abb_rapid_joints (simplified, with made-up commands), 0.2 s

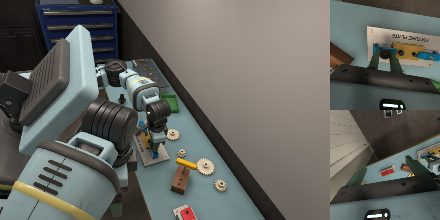R joints 5 138 69 105 -41 102 -121, 378 -210 308, 0 0 -100, 0 100 0, 110. L joints 130 23 -89 92 -84 93 -105, 532 83 57, 1 0 -100, -11 99 0, 27. Torso joints 331. Base. Camera 390 -459 777, 22 71 -67, 98 -19 11
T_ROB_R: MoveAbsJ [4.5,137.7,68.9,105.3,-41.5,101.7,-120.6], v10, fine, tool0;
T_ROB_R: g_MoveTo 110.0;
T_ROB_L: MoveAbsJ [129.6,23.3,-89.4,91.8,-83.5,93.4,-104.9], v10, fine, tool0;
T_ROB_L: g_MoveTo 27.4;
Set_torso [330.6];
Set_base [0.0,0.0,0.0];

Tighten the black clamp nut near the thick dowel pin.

T_ROB_R: MoveAbsJ [4.6,137.6,68.9,105.3,-41.4,101.7,-120.5], v10, fine, tool0;
T_ROB_L: MoveAbsJ [128.4,23.2,-87.8,91.8,-84.1,94.3,-131.6], v40, fine, tool0;
T_ROB_L: g_MoveTo 21.4;
Set_base [-0.1,0.1,0.0];
